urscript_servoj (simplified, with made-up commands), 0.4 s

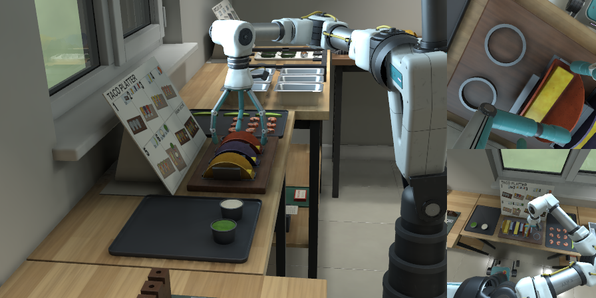R joints 95 74 -83 113 -88 96 135, 440 -319 54, 0 1 -100, 11 99 1, 125, tips 0 53 154, 68 39 200, -66 38 200. Torso joints 278. Camera 385 1229 614, 6 -93 -36, -100 -5 -4
servoj([1.6576, 1.2964, -1.4403, 1.9749, -1.5288, 1.6797, 2.3581])
rq_move(72)
set_thumb([0.000, 0.053, 0.154])
set_index([0.068, 0.039, 0.200])
set_middle([-0.066, 0.038, 0.200])
set_torso([0.278])

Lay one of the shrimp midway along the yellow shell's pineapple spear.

servoj([1.7054, 1.2926, -1.3915, 1.9532, -1.4815, 1.7614, 2.3216])
set_middle([-0.065, 0.038, 0.200])
